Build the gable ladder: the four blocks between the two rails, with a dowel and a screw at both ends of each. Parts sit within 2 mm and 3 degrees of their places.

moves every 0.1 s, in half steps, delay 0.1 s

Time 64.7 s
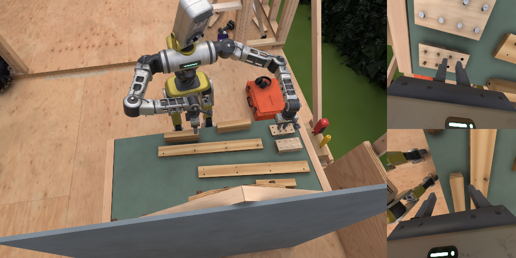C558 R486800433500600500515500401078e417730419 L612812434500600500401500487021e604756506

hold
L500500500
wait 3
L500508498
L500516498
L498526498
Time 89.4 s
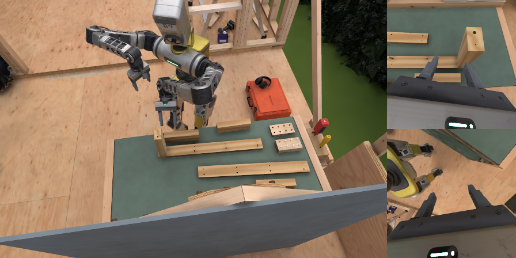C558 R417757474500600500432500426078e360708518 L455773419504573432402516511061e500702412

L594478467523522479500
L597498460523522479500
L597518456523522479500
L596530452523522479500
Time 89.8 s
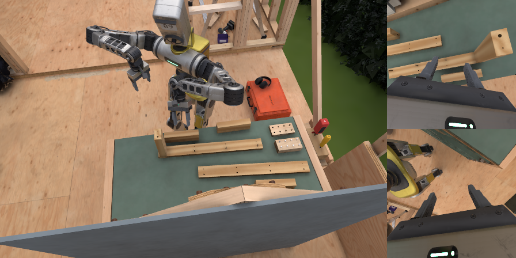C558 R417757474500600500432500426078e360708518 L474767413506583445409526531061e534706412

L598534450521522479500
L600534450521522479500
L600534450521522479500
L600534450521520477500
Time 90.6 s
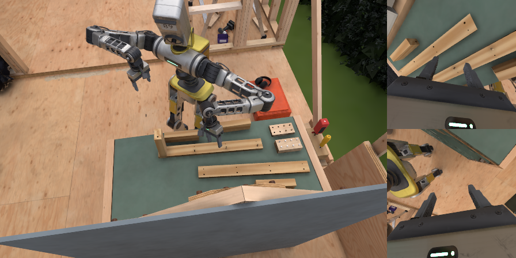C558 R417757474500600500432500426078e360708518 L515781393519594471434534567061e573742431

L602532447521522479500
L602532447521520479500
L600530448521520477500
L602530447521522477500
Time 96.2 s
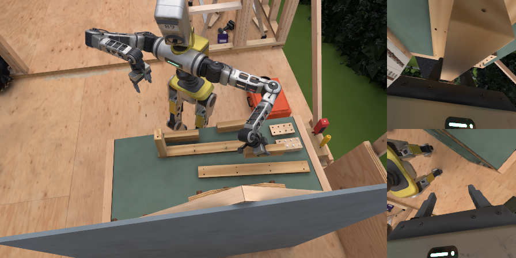C558 R420757470500600500437500422078e360708510 L582791390561579505491500600037e584744450

R502500498 B500500557
B500500563
L500498502 B500500569
L500498502 B500500575
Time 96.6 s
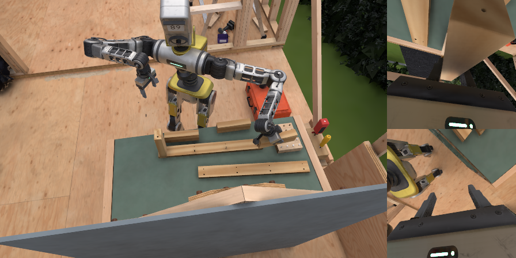C558 R429757462500600500451500413078e363708491 L602791410560579515475500597037e594744469

B500500579
B500500581
B500500582
L500498502 B500500583
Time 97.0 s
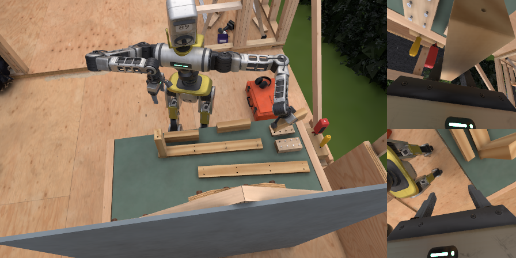C558 R445757451500600500475500403078e376708460 L626791446554579530451500587037e604744505

B500500582
B500500580
B500500577
B500500573
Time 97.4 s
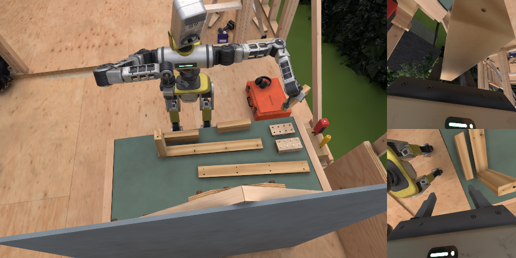C558 R460757447500600500496500400078e388708443 L638791480546579541434500575037e604744529

L500500498 B500500568
B500500561
B500500554
R498500500 B500500547
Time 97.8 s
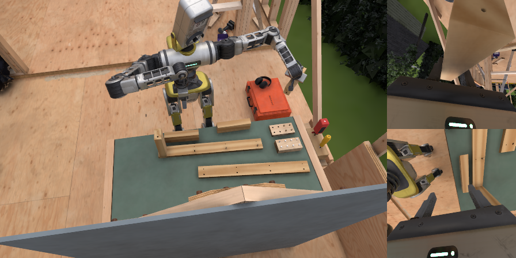C558 R475757445500600500516500401078e406708427 L643791513537579549420500560037e599744555

L498496498 B500500539
B500500529
L499498496 B500500519
B500500510
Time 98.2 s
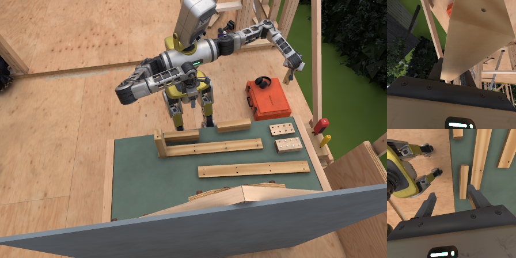C558 R484757446500600500529500404078e418708418 L642791534530579553413500549037e594744570

R498500498 L499498496
L500498498
hold
hold
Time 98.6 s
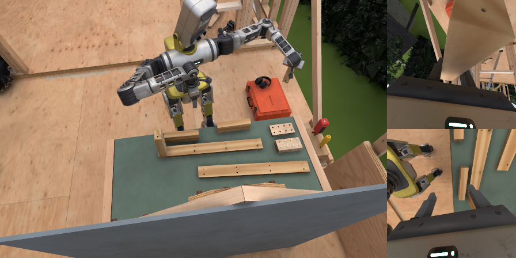C558 R485757445500600500530500404078e418708418 L642791536530579554412500548037e594744571

L500498498
L495498491496498501500
L487500478490498501500
L476502457482496504500
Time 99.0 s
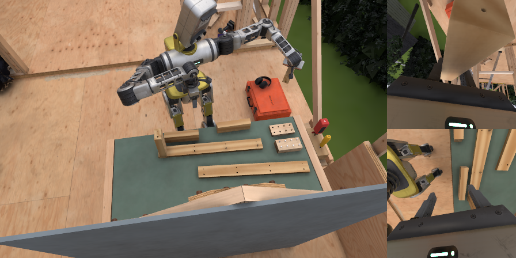C558 R485757445500600500530500404078e418708418 L641791534529580553412501547037e594744570

L465502438477492505500
L459502423471490506500
L454502416467490507500
L452502414465490507500
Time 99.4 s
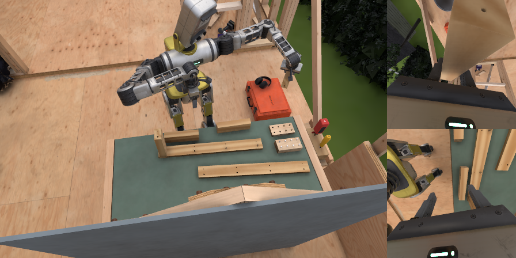C558 R485757445500600500530500404078e418708418 L634792521523589538409506542037e595744568

L452502414465490509500
L453500412463490509500
L453500412463490507500
L451500412465490507500
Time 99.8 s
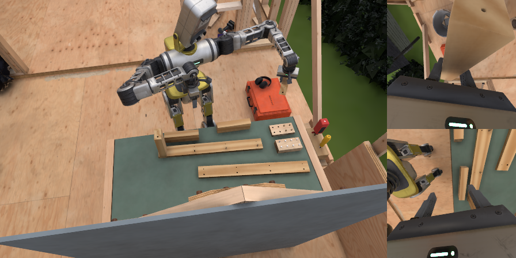C558 R485757445500600500530500404078e418708418 L624792502516598515406510533037e597742564

L451500412465490507500
L453498412465490507500
L453498412463490507500
L453498412463492507500
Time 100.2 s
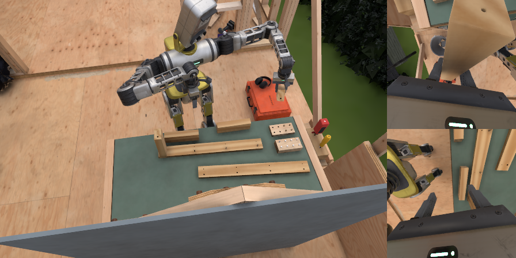C558 R485757445500600500530500404078e418708418 L613792484510599491403512522037e599741561

L455498411465492507500
L455496411465490507500
L455496411463490507500
L453494412463490507500
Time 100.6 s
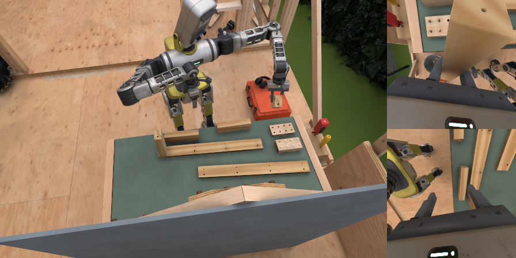C558 R485757445500600500530500404078e418708418 L603792465507594466401511512037e601740556

L454494414465490509500
L455494411465490507500
Re500500500 L455494411463490507500e512486456
L456494413463490507500
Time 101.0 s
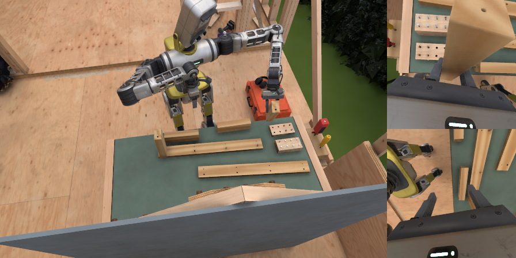C558 R485757445500600500530500404078e418708418 L594791446505583444400507502037e604738549

L458490417464490505500
L462496429468492504500
L469496440472494504500
L483502462480496505500
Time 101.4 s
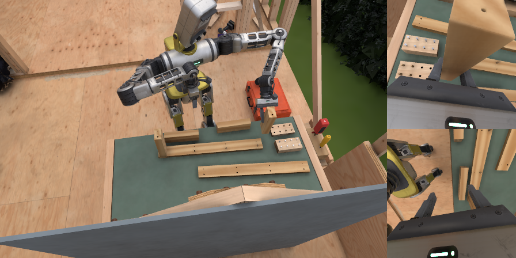C558 R485757445500600500530500404078e418708418 L585790430506567426400502494037e606736537

L492506483488498502500
L497506496494498501500
hold
hold
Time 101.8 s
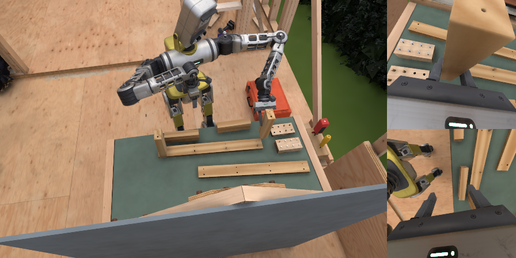C558 R485757445500600500530500404078e418708418 L583791426506562422400500492037e606738534

hold
hold
L492498489
L483498476
L470500462498502500500
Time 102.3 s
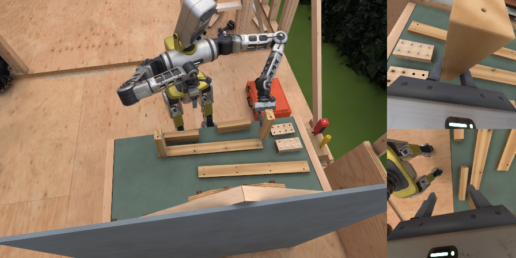C558 R485757445500600500530500404078e418708418 L582791425506562422400500492037e606738532

L465500454e498494440
L470504462
L480508473
L490518489
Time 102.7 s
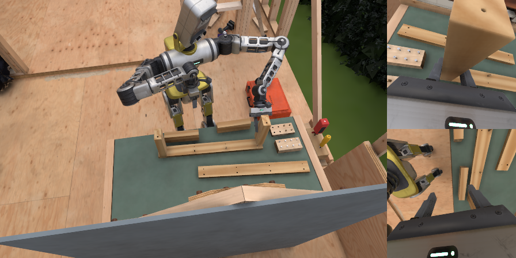C558 R485757445500600500530500404078e418708418 L576792416505562421400500493037e606737521

L497522496
L500530502
L500534502
L500542502
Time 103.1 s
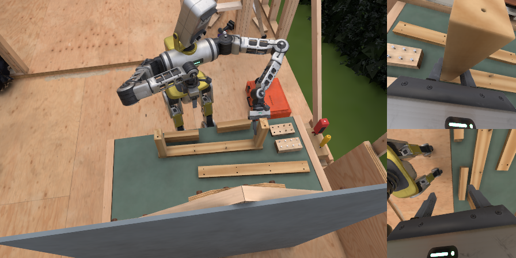C558 R485757446500600500530500404078e418708418 L575797415506561421400500493037e606740518

L500548500
L500548500
L500550502
L501552504
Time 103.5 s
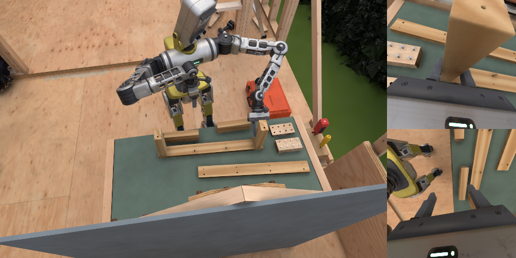C558 R484757446500600500530500404078e418708418 L575800415506559420400500493037e605743518

hold
hold
hold
hold
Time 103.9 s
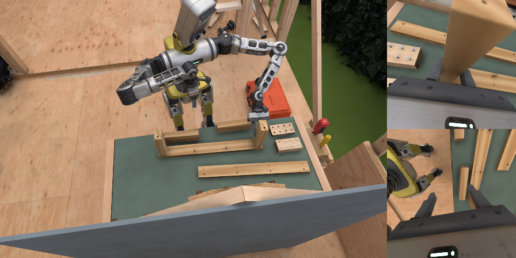C558 R484757446500600500530500404078e418708418 L575801415506558419400500493037e605744518

hold
hold
hold
hold
hold
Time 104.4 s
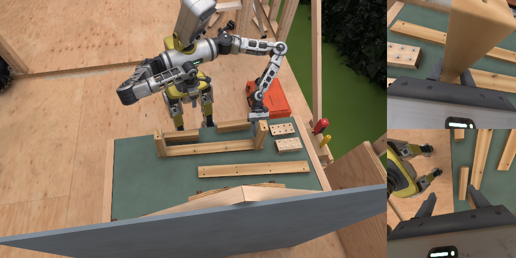C558 R484757446500600500530500404078e418708418 L575801415506558418400500493037e605744518

hold
hold
hold
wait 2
R499510492501502504482 L501536504
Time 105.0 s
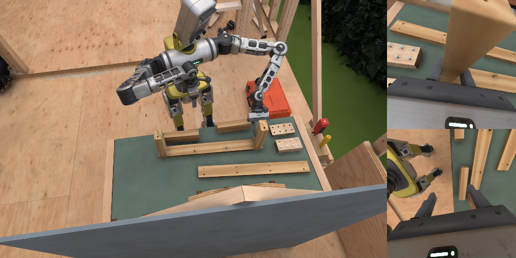C558 R484757446500600500530500404078e418708418 L575801415506558418400500493037e605744518

R492524487499502508500 L501524504
R483546478496506517500 L501512504
R474564473495508525500 L501502504e499482490
R465578469494510531500 L499500504
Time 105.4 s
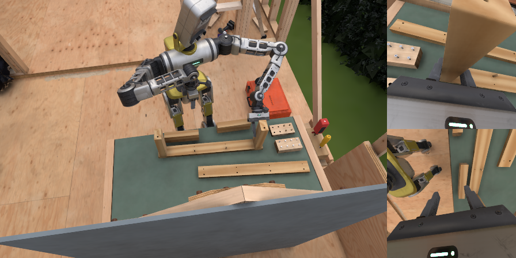C558 R482764443491600498526501404060e420711417 L575801415506559419400500493037e605743518

R459584467495512533500 L499502504506500501524
R459588467493512533500 L500502502
R459588465493512535500e531532488
R459588465493512535500
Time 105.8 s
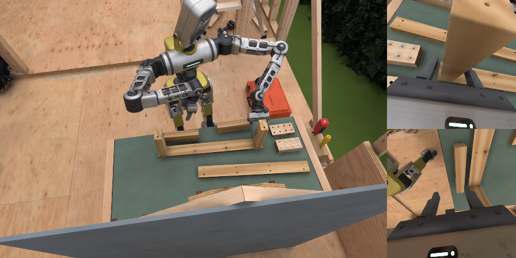C558 R474780437470595496519502402060e424717414 L575801415505561421400500493061e605742517

R461586467493512533500
R464578471494510531500
R468568474494508527500 L500500500
R477550481495506519500 L499496510
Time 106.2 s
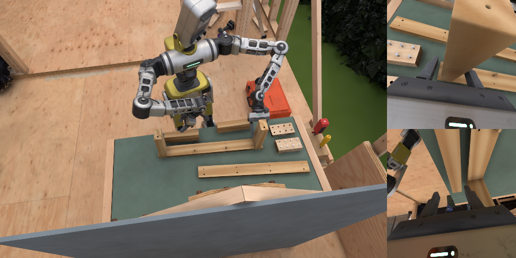C558 R466798430447585496510501401060e431726412 L575801415505562421400500493061e605741517

R486530488497504510500 L497492525
R493514495499502504500 L496488545
L496484557
L497486549
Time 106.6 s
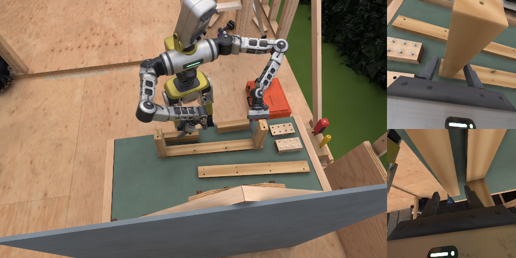C558 R462805427439579496507500400060e433730411 L575800420505562421400500493061e606741522

L497490533
L498496516
hold
hold
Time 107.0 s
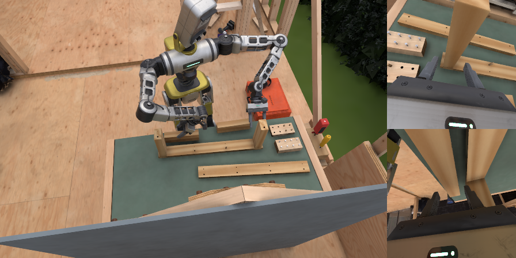C558 R462805427439579496507500400060e434730411 L574797428505561421400500493061e606741530

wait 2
R500510500
R500524498
R500540498
R500548498e516522500
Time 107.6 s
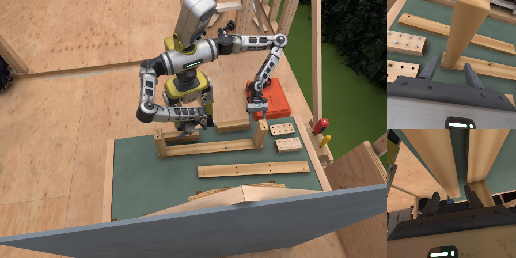C558 R462808427439579496507500400060e434732411 L574797428505562421400500493061e606741531

R500544500
R500530500
R500516500
hold
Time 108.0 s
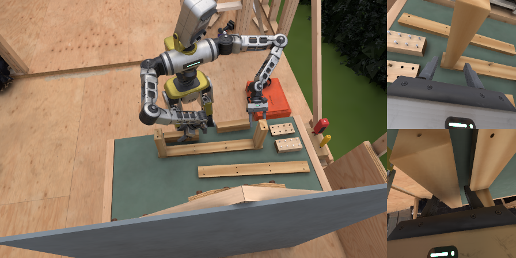C558 R462816427439579496507500400060e436736411 L574797428505562421400500493061e606741530

hold
R500500500500500500462
hold
hold
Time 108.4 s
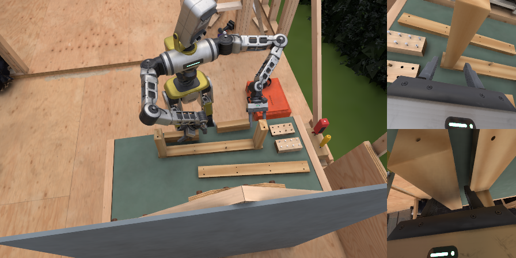C558 R462817427439579496507500400037e436737411 L574797428505562421400500493061e606741530

hold
hold
hold
R500486500
R500472500
